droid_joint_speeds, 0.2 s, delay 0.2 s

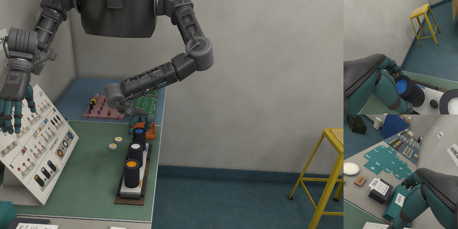R joints 45 12 -24 85 14 -88 22, 679 -162 1163, 0 0 -100, 100 0 0, 96, tips 15 -12 123, 21 106 124, 4 106 125, -13 107 122. L joints 66 24 -104 93 86 -100 -149, 355 130 934, -1 0 -100, 74 -67 -1, 66, tips 15 -5 125, 23 -87 126, 6 -86 125, -10 -40 66. Torso joints 529. Base. Camera 1442 264 1626, -88 0 -48, -3 100 5

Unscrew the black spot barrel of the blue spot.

[0.00, 0.00, 0.00, 0.00, 0.00, 0.00, 0.00, 0.00, 0.000, 0.000, 0.000, 0.000, 0.000, 0.000, 0.000, 0.000, 0.000, 0.000, 0.000, 0.000, -0.01, 0.00, 0.00, -0.01, -0.01, 0.01, 0.00, 0.44, 0.000, -0.014, 0.000, 0.000, 0.023, 0.000, -0.001, 0.020, 0.000, 0.000, 0.000, 0.000, 0.000, 0.000, 0.000, 0.00]
